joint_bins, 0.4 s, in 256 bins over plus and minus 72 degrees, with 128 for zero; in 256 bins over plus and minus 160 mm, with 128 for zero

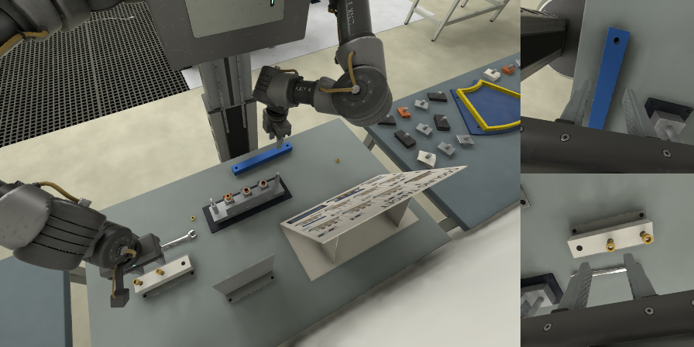R joints 87 48 -123 100 -56 -7 -44, 466 -380 134, 0 0 -100, 8 -100 0, 42. L joints 67 -11 -134 128 -73 -42 148, 179 84 84, 0 0 -100, 99 11 0, 42. Torso joints 921. Base. Camera 675 -163 741, -50 19 -85, 37 93 -1

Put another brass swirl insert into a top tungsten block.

127 128 128 125 129 129 125 98 128 128 128 128 128 128 128 97 128 128 128 128
